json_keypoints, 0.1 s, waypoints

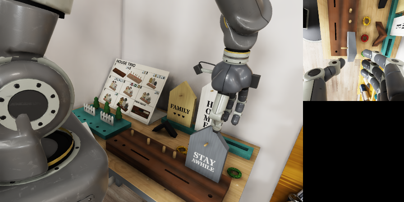R 523 -67 248, 12 4 -99, 96 25 13, 44, tips 0 -34 176, 30 32 178, 0 33 178, -30 32 178. Base. Camera 41 -315 492, 60 71 -38, 78 -62 8
{"arm": {"points": [507.8, -72.5, 367.3, 492.2, -75.4, 244.2, 553.3, -59.4, 252.6], "thumb": [0.0, -34.4, 175.9], "index": [30.3, 32.3, 178.1], "middle": [0.0, 32.6, 178.3], "ring": [-30.3, 32.2, 178.0]}, "base": [0.0, 0.0, 0.000]}

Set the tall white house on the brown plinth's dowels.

{"arm": {"points": [528.6, -62.9, 387.4, 512.1, -65.9, 264.3, 573.8, -49.8, 272.4], "thumb": [0.0, -34.5, 175.9], "index": [30.3, 32.4, 178.1], "middle": [0.0, 32.9, 178.3], "ring": [-30.3, 32.1, 177.9]}, "base": [-0.1, 0.0, 0.000]}
